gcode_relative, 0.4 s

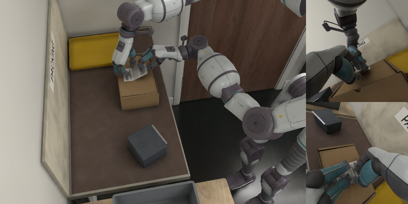R 545 -508 909, -23 -10 -97, 88 41 -25, 19, tips 21 38 153, 30 76 154, 6 79 154. L 485 -479 921, 71 -14 -69, -69 7 -72, 10, tips 22 -42 153, 30 -72 154, 6 -74 153. Base. Camera 835 374 1888, -25 -55 -80, -91 42 0

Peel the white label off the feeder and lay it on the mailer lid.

T1 G91 G1 X0.2 Y-0.2 Z-1.0 A0.0 B0.0 C0.0 S25.2
T1 M100 (index) -0.1 1.7 -0.5
T2 G91 G1 X-3.0 Y0.5 Z0.8 A0.0 B0.0 C0.0 S9.9
